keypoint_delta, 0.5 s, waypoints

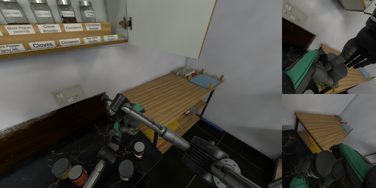R -47 469 422, 1 100 1, 50 -1 86, 96, tips 16 -16 120, 21 108 123, 4 108 125, -13 109 121, -28 106 101. L -58 504 416, 74 26 62, 64 0 -77, 86, tips 15 5 125, 21 -95 126, 4 -97 125, -13 -95 122, -28 -91 108. Base. Head 0 36. Camera 1529, 0 58 81, 100 0 0

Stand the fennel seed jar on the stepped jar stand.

R511462489490500510486497512t501492496i500500500m500500500r500500500l500500500 L501498501489500511509500488t501452499i499526500m502516500r501507501l500500500 B500500500
